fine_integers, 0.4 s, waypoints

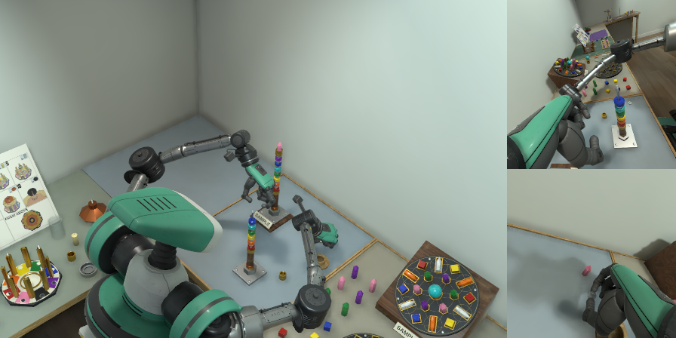R 719 -78 780, 7 17 -98, 90 -43 -1, 4, tips 18 33 106, 18 60 108, 7 44 67, -10 42 59, -21 40 54. L 515 49 995, -30 -10 -95, -32 95 0, 20, tips 16 -22 106, 17 -72 108, 6 -43 74, -10 -40 66, -22 -39 60. Base. Camera -437 -871 2257, 55 54 -64, 72 -69 4
71864,-7816,78025,-25563,-16151,-2379,392,1758,3340,10585,1805,6032,10773,664,4433,6662,-1035,4153,5941,-2142,4040,5389,51491,4949,99478,4551,-27836,725,2027,1648,-2220,10639,1690,-7155,10791,624,-4339,7426,-1004,-4038,6588,-2152,-3921,5957,0,0,0

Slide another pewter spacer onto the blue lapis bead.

67387,-8929,84589,-22754,-19515,-2234,80,1744,3600,10504,1838,5816,10664,663,4433,6761,-1035,4153,6040,-2142,4040,5489,55055,11695,97399,8767,-26886,1355,2015,1642,-2215,10638,1612,-7144,10787,625,-4344,7396,-1013,-4093,6515,-2125,-3925,5961,-8,-1,-5
